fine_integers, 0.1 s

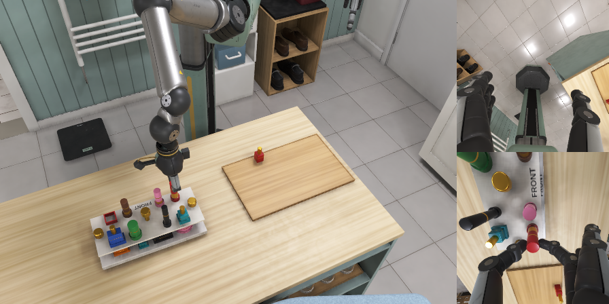R 43 -754 141, -1 1 -100, -58 81 1, 15, tips 0 -17 144, 23 89 140, 0 16 145, -23 82 144. L 484 29 315, 0 0 -100, 0 -100 0, 126, tips 0 76 145, 23 -74 147, 0 -74 147, -23 -74 147. Base. Camera 378 -1441 1122, -16 65 -75, 97 24 0
4314,-75417,14117,9582,-29878,-173,1525,0,-1731,14388,2303,8874,14024,0,1564,14543,-2303,8207,14377,48441,2866,31517,-31393,0,35,12610,0,7574,14486,2303,-7407,14654,0,-7407,14654,-2303,-7407,14654,0,0,0

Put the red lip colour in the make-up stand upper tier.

4289,-75450,13613,9581,-29878,-159,80,0,-755,13979,2303,8917,14016,0,-96,13845,-2303,8171,14396,48424,2875,31526,-31385,-1,19,12610,0,7575,14485,2303,-7408,14653,0,-7408,14653,-2303,-7408,14653,2,11,3
